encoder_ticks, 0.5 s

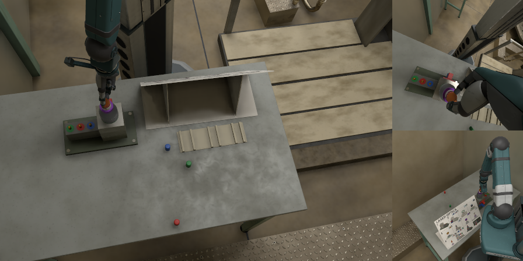R joints 74 38 120 22 166, 173 -425 246, 30 -52 -80, -40 70 -60, 13, tips 16 27 124, 16 64 125, 7 45 63. Torso joints 921. Base. Camera 647 -678 1296, -18 32 -93, 75 65 8
2892,2486,3415,2295,3937,13,16,27,124,16,64,125,7,45,63,921,0,0,2048

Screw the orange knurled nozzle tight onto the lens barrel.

2892,2485,3418,2289,3936,27,15,18,124,15,75,126,7,45,70,921,0,0,2048
